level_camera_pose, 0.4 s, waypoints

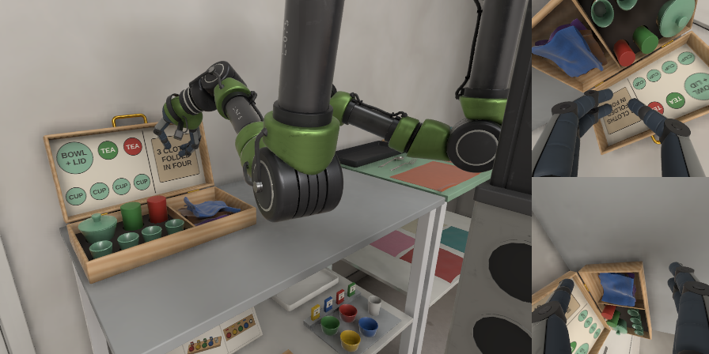R 16 269 915, -33 93 17, 46 31 -83, 126, tips 0 -75 145, 12 74 147, -12 74 146. L -232 200 833, -35 80 48, -93 -34 -12, 21, tips 0 19 145, 12 -19 147, -12 -18 146. Base. Camera 1290, 0 32 95, 100 1 0
R504567479467593517546531417126t500500500i500500500m500500500 L442550458465580548407466488021t500500500i500500500m500500500 B500500500

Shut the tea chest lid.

R514565480471594518545529416126i500501499m500499500 L433540462456570556417493444021
